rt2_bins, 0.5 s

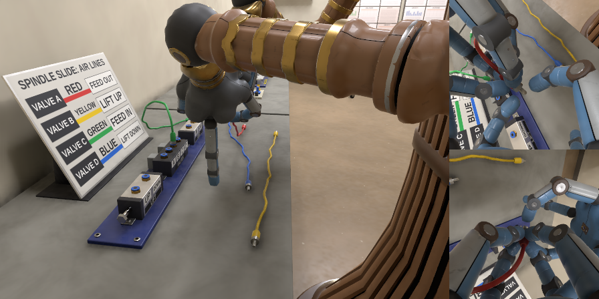R 478 138 227, 10 65 -76, 70 50 52, 7, tips 0 -12 177, 12 2 177, -4 15 178, -15 -3 179. L 480 160 199, 1 -76 -65, -100 -1 0, 26, tips 0 23 163, 135 0 167, 0 -22 163, -137 0 165. Base. Camera 359 855 414, 15 -91 -38, -99 -16 0

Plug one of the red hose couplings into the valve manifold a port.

0 128 128 128 128 128 128 255 127 127 128 128 127 128 129 127 128 128 129 128 128 138 127 128 128 128 220 128 128 128 135 128 122 128 128 128 126 128 126 128 128 128
